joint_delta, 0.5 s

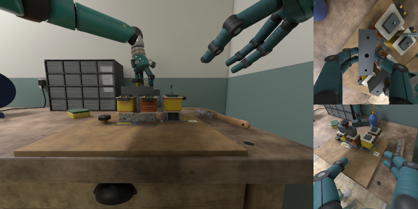R joints 74 33 -12 136 60 -98 116, 450 -6 182, 48 67 -56, 81 -58 0, 85, tips 0 -51 145, 12 50 147, -12 51 147. L joints 125 70 -94 73 -59 84 -91, 598 254 122, 1 -24 -97, -48 -85 20, 30, tips 0 24 144, 12 -23 147, -12 -23 146. Torso joints 406. Base. Camera 185 36 116, 92 38 -12, 38 -92 0

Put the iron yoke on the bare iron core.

R498500500501500500500501t500500500i500500500m500501500 L579479462540486467778486t500467484i500526489m500527489 B500500500
